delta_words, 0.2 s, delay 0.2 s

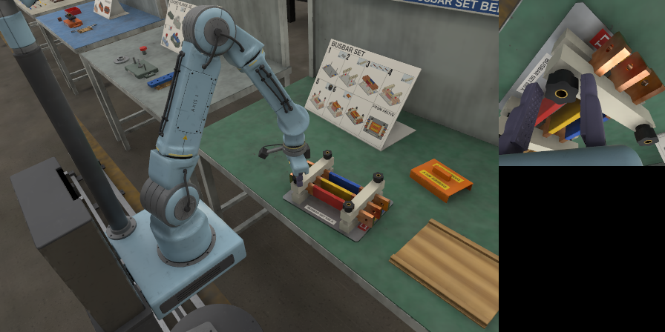R 53 719 822, 0 100 0, -16 0 99, 40. Camera 824, -8 63 77, 99 12 0

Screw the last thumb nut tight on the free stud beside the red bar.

R left 13 near 10 ccw 54 open 1
